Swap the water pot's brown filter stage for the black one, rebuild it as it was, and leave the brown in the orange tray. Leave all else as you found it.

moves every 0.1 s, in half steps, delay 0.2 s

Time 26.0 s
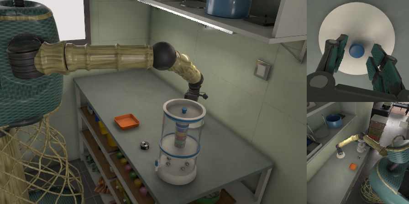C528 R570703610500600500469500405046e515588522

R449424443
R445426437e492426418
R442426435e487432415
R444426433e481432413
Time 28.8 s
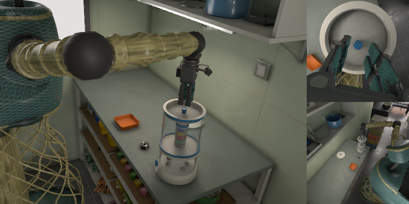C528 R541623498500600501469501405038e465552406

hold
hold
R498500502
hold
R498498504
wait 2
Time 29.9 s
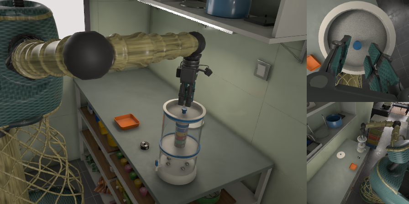C528 R541623498500600500469500405038e465552406

R498536502
R498542502
R498534500
R498522502
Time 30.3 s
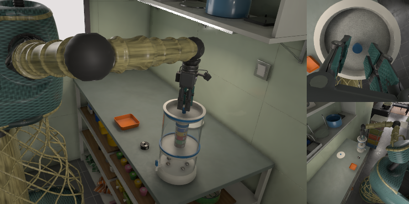C528 R540629498500600500469500405038e466553406

R498510502
hold
hold
R498500500500500500462
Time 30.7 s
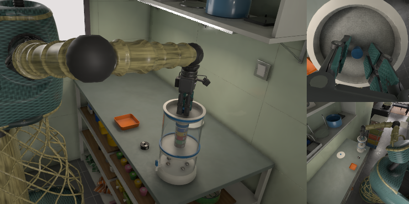C528 R541634498500600500469500405038e467554407

hold
hold
R500498502
hold
hold
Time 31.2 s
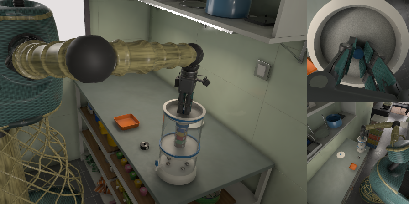C528 R540634498500600500469500405018e467554406

R498498502
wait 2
R498476502e496498496
R498452502e494494496
R498434508e496486502
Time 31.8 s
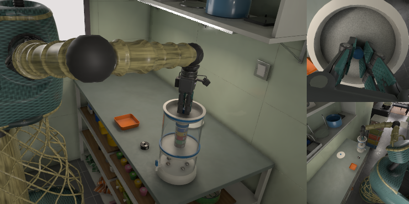C528 R540634498500600500469500405018e467554406

R497432518
R492450542
R488474567
R483494589e537460554
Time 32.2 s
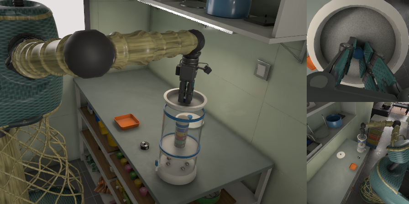C528 R540620501500600501469501405018e466551407

R479504603e543462564
R476508609e546462572
R476512609e544464576
R478518609e544468580
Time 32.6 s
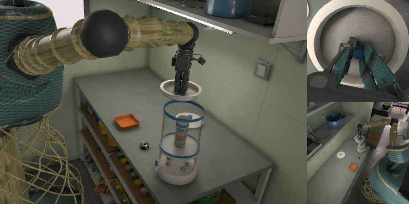C528 R536619520500600499469499405018e473542418

R479532603e546478580
R481552593e546490578
R482570581e546504572
R485586565e545518564
